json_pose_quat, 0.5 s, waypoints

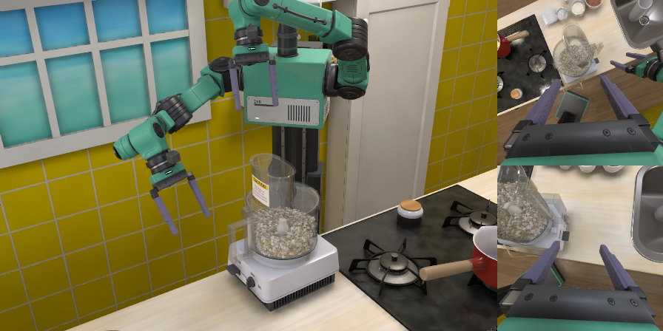R 640 -117 205, 27 51 -82, 76 -64 -15, 80. L 469 9 450, 38 20 -91, 46 -89 0, 80. Camera 1640 323 897, -86 -25 -45, -26 96 -3
{"right": {"position": [0.640, -0.117, 0.205], "rotation": [0.188, -0.874, -0.381, -0.236], "gripper": 0.080}, "left": {"position": [0.469, 0.009, 0.450], "rotation": [0.053, -0.948, -0.231, -0.211], "gripper": 0.080}}

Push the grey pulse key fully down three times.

{"done": true}
